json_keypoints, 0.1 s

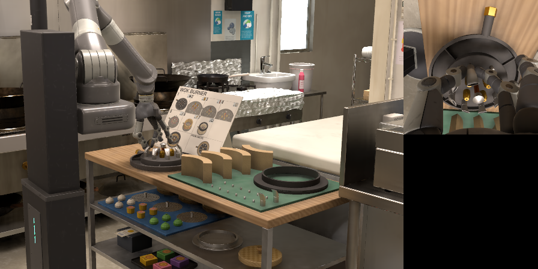R 441 343 80, 5 1 -100, 98 20 5, 11, tips 0 -18 175, 30 95 176, 0 16 178, -30 96 176. Camera -743 -1750 632, 56 80 -21, 82 -57 1
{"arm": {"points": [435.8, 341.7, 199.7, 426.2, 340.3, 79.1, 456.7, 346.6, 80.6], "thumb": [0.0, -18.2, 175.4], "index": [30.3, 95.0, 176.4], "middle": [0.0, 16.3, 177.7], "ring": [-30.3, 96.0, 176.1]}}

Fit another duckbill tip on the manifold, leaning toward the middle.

{"arm": {"points": [435.8, 341.8, 194.5, 431.7, 341.7, 74.2, 451.3, 345.7, 75.2], "thumb": [0.0, -7.6, 171.4], "index": [30.3, 94.9, 176.4], "middle": [0.0, -0.7, 170.3], "ring": [-30.3, 96.3, 176.0]}}
